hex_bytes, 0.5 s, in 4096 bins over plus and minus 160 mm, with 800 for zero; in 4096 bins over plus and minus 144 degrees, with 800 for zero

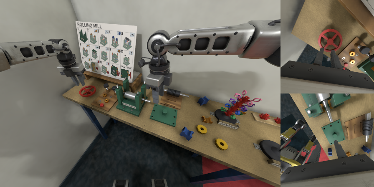R 80 291 280, 12 99 -9, 53 1 85, 44. L -363 351 449, 1 100 0, 100 -1 1, 24. Base. Camera 1292, 0 70 72, 100 0 0

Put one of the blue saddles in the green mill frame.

28C794BC58037C2840993800800800800800800C8D800800800
